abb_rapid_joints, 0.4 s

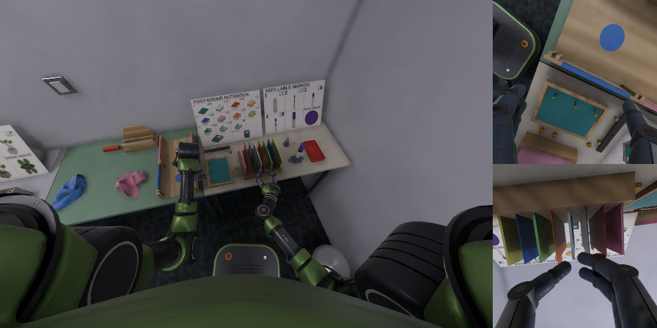R joints -36 -16 95 -87 -61 2, 521 -79 887, 95 26 -17, -26 97 1, 9, tips 0 -14 145, 12 12 147, -12 12 147. L joints 3 4 109 -21 -78 -150, 532 279 902, 0 0 -100, 82 57 0, 126, tips 0 75 145, 12 -74 147, -12 -74 147. Torso joints 657. Base. Head 2 58. Camera 100 2 1648, 52 1 -85, 3 -100 0
T_ROB_R: MoveAbsJ [-36.3,-16.4,95.4,-87.3,-60.7,2.4], vmax, fine, tool0;
T_ROB_R: g_MoveTo 8.7;
T_ROB_R: Set_thumb [0.0,-13.6,145.4];
T_ROB_R: Set_index [11.5,12.2,146.5];
T_ROB_R: Set_middle [-11.5,12.2,146.5];
T_ROB_L: MoveAbsJ [2.5,3.7,109.1,-20.7,-78.1,-149.6], vmax, fine, tool0;
T_ROB_L: g_MoveTo 126.1;
T_ROB_L: Set_thumb [0.0,75.2,145.4];
T_ROB_L: Set_index [11.5,-74.1,146.5];
T_ROB_L: Set_middle [-11.5,-74.1,146.5];
Set_torso [657.0];
Set_base [0.0,0.0,0.0];
Set_head [1.5,58.3];

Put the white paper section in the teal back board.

T_ROB_R: MoveAbsJ [-33.4,-10.3,86.9,-89.6,-58.6,4.9], vmax, fine, tool0;
T_ROB_R: g_MoveTo 8.9;
T_ROB_R: Set_thumb [0.0,-13.9,145.4];
T_ROB_R: Set_index [11.5,12.3,146.1];
T_ROB_R: Set_middle [-11.5,12.3,146.1];
Set_base [-0.1,0.1,0.0];
